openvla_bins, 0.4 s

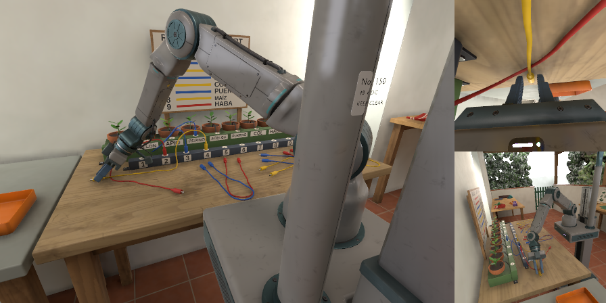R -432 81 740, -69 72 7, 29 36 -89, 25. Base. Camera 367, 1 -93 -36

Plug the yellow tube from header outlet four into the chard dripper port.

128 131 129 128 128 128 58 128 128 128
